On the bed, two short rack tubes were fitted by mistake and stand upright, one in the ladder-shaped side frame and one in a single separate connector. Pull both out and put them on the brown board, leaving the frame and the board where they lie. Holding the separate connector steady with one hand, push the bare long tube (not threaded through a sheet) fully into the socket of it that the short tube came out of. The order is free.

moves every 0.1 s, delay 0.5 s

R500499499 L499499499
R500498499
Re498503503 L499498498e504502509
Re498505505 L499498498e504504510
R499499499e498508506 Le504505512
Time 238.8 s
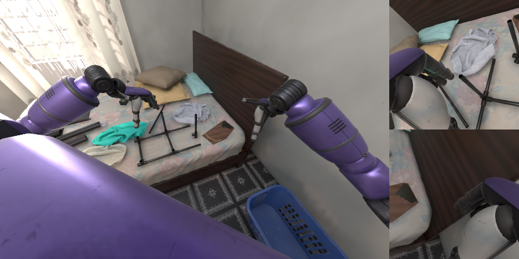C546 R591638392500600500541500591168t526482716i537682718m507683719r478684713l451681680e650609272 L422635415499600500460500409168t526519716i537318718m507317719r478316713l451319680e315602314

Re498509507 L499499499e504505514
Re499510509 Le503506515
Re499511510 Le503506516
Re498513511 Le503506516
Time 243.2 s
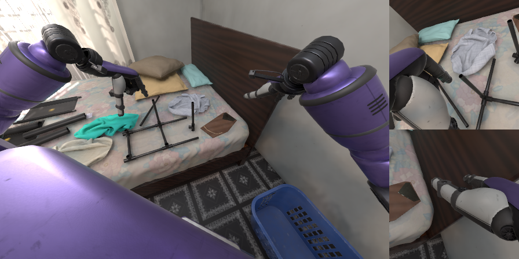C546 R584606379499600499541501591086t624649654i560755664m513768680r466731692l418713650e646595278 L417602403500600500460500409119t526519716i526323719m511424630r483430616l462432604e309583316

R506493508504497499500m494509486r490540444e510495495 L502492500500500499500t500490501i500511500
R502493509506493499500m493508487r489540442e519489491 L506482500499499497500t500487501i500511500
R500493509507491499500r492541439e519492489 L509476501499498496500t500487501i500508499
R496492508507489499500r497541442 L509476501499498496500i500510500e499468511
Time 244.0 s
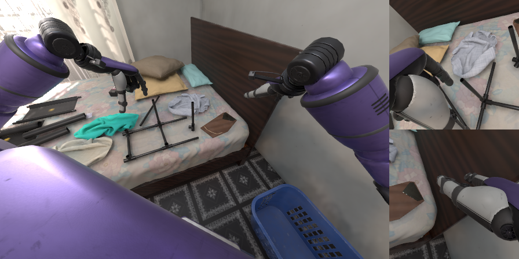C546 R582607378497600500537501593088t620654652i560756663m507780661r454736685l414717643e649593276 L419595404502600499461500408100t527505719i526335719m511424630r483430616l462432604e308576319

R497497502503489500500r502509480 L513487503500498494500t500488500i500512500e516520520
R495499499504492502500r505498506 L514487502500498494500t500489500i500512500e521528524
R492501498504493502500r501488527 L513489502500498494500t500489500i500512500e523528524
R489500498504492502500r500485531 L518489503499497493500t500489500i500512500
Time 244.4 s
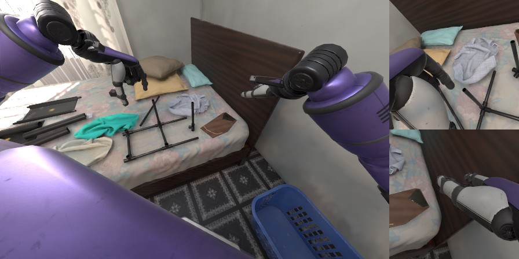C546 R577605380497600507525494597087t620653651i560756663m509778666r458772640l414717643e651595274 L424587404507600496464499407084t527498718i526350720m511424630r483430616l462432604e308564321

R485499499505488502500r499489521 L529487506498495490500t500489500i500512500
R481500499507484502500r500490515e499524487 L540489509497494487500t500489500i500512500
R479502499507483502500e498527486 L546495510497493486500t500489500i500513500
R478501499507484503500e501522485 L547499510497493485500t500489500i500513500
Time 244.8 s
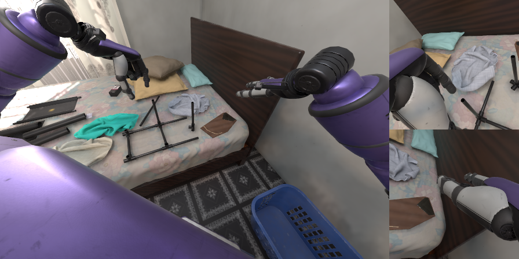C546 R575606381496599511512490599086t620654651i560756663m510775671r460775635l414717643e654596270 L431582406515599496467501406062t527483718i527366720m511424630r483430616l462432604e313571328

R479499499508484503500r500503495 L547499510498493485500t499489500i499506500
R479500498508484503500 L547502509498492484500t500487500i500505500
R479501499507484504500 L547508509498492484500t500486500l501500500
R479502500507484504500r499505493 L543516509498493485500t500498499i501504499m499500500
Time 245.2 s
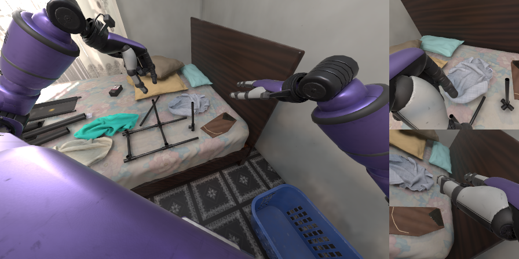C546 R567606381492598517490482598086t620653651i560756663m510775671r460756667l414717643e654603266 L448578410532595493476501403040t527469718i527381720m511424630r483430616l462432604e326580340

R480504501507484504500 L536528508498493486500t500493498i501509497m499500497r500499497l501499498
R479510501507484504500 L527539504499494488500t500496500i500500499m499500500r500499500l501500500
R478521503507485504500 L516548502499495491500t500498501i500497501r500500501
R479534505507486504500r500503496 L507551500500496494500t500499501
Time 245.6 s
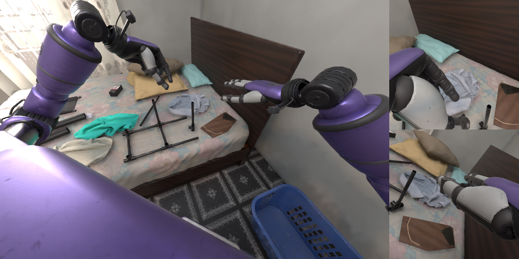C546 R557606381484596524466472590086t620653651i560756663m510775671r460754669l414717643e656607262 L470579415552585492487499401020t526453718i527390720m511424630r483430616l463432604e339592347

R482544507506489504500 L501553499500497495500t500497500i501502500m499500500r500500499
R486550508504492504500 L498553499500498496500t501488497i502510497m499500495r500500495l500499496
R488552508503494503500 L497554499500498497500t499498500i500499500m499500500r499500500l500499500
R490552508503496502500 L497553499500497498500t499502501i500495501m499500501r500500502l500500501
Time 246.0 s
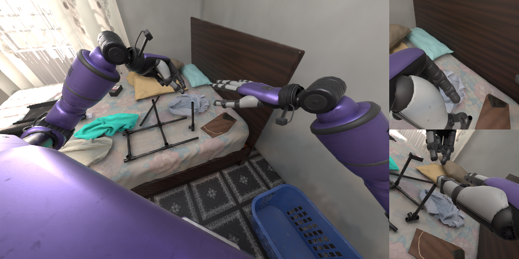C546 R548611383475593528444463574086t620654651i560756663m510775671r460756667l414717643e655612258 L483593418565576494494497400014t527448717i528393719m510424630r483429615l463432604e343607342

R490550508503496502500 L498553498499497498500m498500503r500500503
R491545507502497502500 L499553499499497498500i501497501
R493535505502498501500 L498551499499498498500i501498501m498501500
R496521503502499500500 L498544498499498498500i501498501
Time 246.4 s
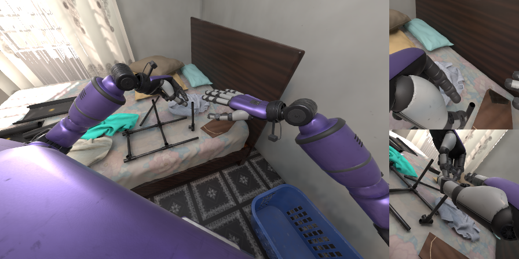C546 R541631387468590529434457562086t620654651i560756663m510775671r460758665l414717643e651621254 L484616418569572495496497400004t527441716i530398718m509423627r483430613l463431602e338619328

R498508500 L498533499i501499500
R499502499 L498521499500498500500m498500499
L499509499i501498500
Li501498500
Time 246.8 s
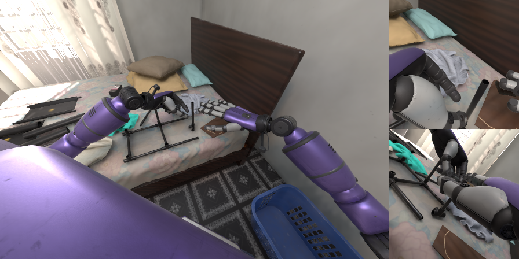C546 R537650390464588529431453555086t620653651i560756663m510775671r460758665l414717643e646629251 L484638418572569495498495400012t526446718i531392720m507423631r483430616l463431604e337628316

R500499499 Lm498501500
L499499499i501498500
Lm498501500
Lm498500499
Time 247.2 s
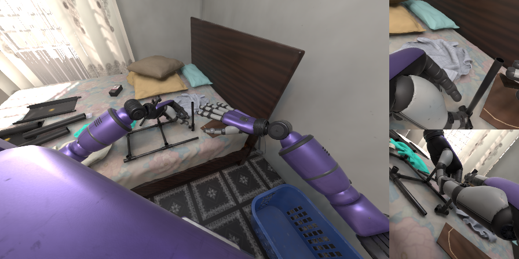C546 R536653390464588530431453555086t620654651i560756663m510775671r460758665l414717643e645630251 L484649418574568496499495400012t526446718i533393720m506423630r483430616l463431604e338633310

R500498499 L499498499i501498501m498500499
Lm498500499
hold
Li500499500
